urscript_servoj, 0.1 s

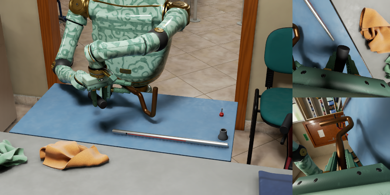R joints 37 15 -46 98 -96 63 6, 412 107 912, -14 99 -10, 2 -9 -100, 24. L joints 98 3 -78 42 -139 119 46, 636 70 955, -3 -2 -100, 75 -66 -1, 30. Torso joints 269. Base. Camera 2012 697 1780, -84 -27 -47, -30 95 -1
servoj([0.6448, 0.2576, -0.7968, 1.7028, -1.6776, 1.0965, 0.1009]) # right
rq_move(199) # right
servoj([1.7068, 0.0510, -1.3578, 0.7318, -2.4280, 2.0800, 0.8114]) # left
rq_move(186) # left
set_torso([0.269])
set_base([0.000, 0.000, 0.0000])

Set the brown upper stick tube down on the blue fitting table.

servoj([0.6413, 0.2594, -0.7937, 1.7051, -1.6735, 1.0961, 0.0951]) # right
rq_move(255) # right
servoj([1.7077, 0.0473, -1.3593, 0.7292, -2.4288, 2.0811, 0.8118]) # left
rq_move(208) # left
set_base([0.003, 0.009, 0.0820])
